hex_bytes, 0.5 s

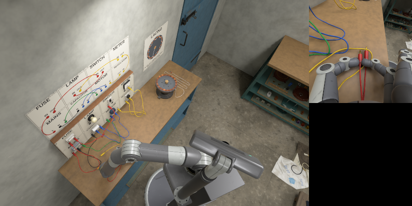R -90 1549 529, 44 57 69, 88 -12 -47, 5, tips 0 -16 158, 30 112 168, 0 12 160, -30 114 166. Base. Camera 2381, 6 85 53, 100 -7 0

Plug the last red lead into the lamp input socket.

85181075D800800800FF28007A884A80077F84D8008938788007C382D800800800
